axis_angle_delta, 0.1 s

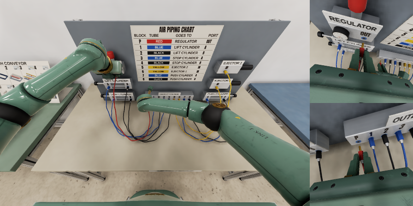R 610 44 876, 67 0 -74, 0 -100 0, 12. L 610 201 1096, 67 2 -75, 1 -100 -1, 12. Base. Head 0 47. Camera 141 0 1386, 68 0 -73, 0 -100 0

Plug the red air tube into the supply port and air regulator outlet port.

right position: 1.0 0.1 -0.1; rotation: 0.38 -0.07 0.92 0.1; gripper: 0.0
left position: 1.0 0.0 -0.1; rotation: -0.71 -0.34 -0.62 0.1; gripper: 0.0
base: 0.0 0.0 0.0
